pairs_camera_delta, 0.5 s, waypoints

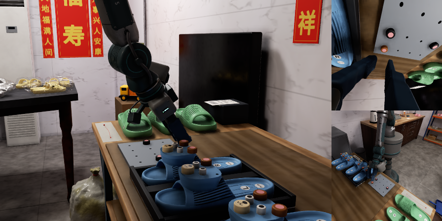R 34 63 846, 45 71 54, -37 -41 84, 26. Camera 322, 0 -98 -22

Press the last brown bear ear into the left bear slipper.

position x=-1 y=+14 z=+6 rotation rx=+0.2 ry=-0.1 rz=-0.1
